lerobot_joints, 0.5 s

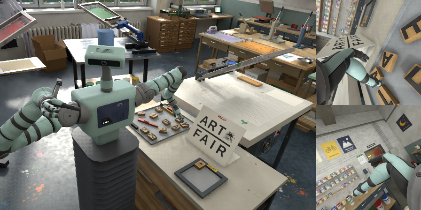R joints 30 82 29 132 65 -83 147, 394 -346 678, 87 48 3, 44 -82 35, 81, tips 13 -10 103, 18 89 104, 3 90 105. L joints -10 108 -109 100 66 85 -39, -33 623 81, 8 32 -95, -99 12 -4, 71, tips 12 2 105, 17 -81 106, 4 -81 105. Torso joints 361. Base. Camera 1043 -560 1083, -65 58 -49, 63 77 9
{"right_j1.pos": 30.1, "right_j2.pos": 81.8, "right_j3.pos": 29.4, "right_j4.pos": 132.3, "right_j5.pos": 65.4, "right_j6.pos": -82.9, "right_j7.pos": 147.1, "right_grip.pos": 100, "right_thumb_x.pos": 12.6, "right_thumb_y.pos": -10.3, "right_thumb_z.pos": 103.3, "right_index_x.pos": 17.8, "right_index_y.pos": 89.0, "right_index_z.pos": 104.3, "right_middle_x.pos": 3.4, "right_middle_y.pos": 89.6, "right_middle_z.pos": 105.3, "left_j1.pos": -9.6, "left_j2.pos": 107.9, "left_j3.pos": -109.1, "left_j4.pos": 100.1, "left_j5.pos": 66.1, "left_j6.pos": 84.6, "left_j7.pos": -39.1, "left_grip.pos": 88, "left_thumb_x.pos": 12.3, "left_thumb_y.pos": 2.2, "left_thumb_z.pos": 104.5, "left_index_x.pos": 17.3, "left_index_y.pos": -81.3, "left_index_z.pos": 105.6, "left_middle_x.pos": 3.7, "left_middle_y.pos": -81.4, "left_middle_z.pos": 105.2, "t1.pos": 361.1, "forward.pos": 0.0, "left.pos": 0.0, "turn_left.pos": 0.0}

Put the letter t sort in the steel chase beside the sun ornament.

{"right_j1.pos": 30.4, "right_j2.pos": 82.1, "right_j3.pos": 29.3, "right_j4.pos": 132.0, "right_j5.pos": 65.6, "right_j6.pos": -82.9, "right_j7.pos": 147.2, "right_grip.pos": 100, "right_thumb_x.pos": 12.6, "right_thumb_y.pos": -10.3, "right_thumb_z.pos": 103.3, "right_index_x.pos": 17.8, "right_index_y.pos": 89.0, "right_index_z.pos": 104.3, "right_middle_x.pos": 3.4, "right_middle_y.pos": 89.6, "right_middle_z.pos": 105.3, "left_j1.pos": -7.6, "left_j2.pos": 99.7, "left_j3.pos": -116.8, "left_j4.pos": 84.6, "left_j5.pos": 75.5, "left_j6.pos": 84.1, "left_j7.pos": -23.3, "left_grip.pos": 88, "left_thumb_x.pos": 12.4, "left_thumb_y.pos": 2.2, "left_thumb_z.pos": 104.6, "left_index_x.pos": 17.8, "left_index_y.pos": -80.9, "left_index_z.pos": 105.3, "left_middle_x.pos": 3.7, "left_middle_y.pos": -81.5, "left_middle_z.pos": 105.3, "t1.pos": 359.5, "forward.pos": 0.1, "left.pos": 0.1, "turn_left.pos": 0.0}
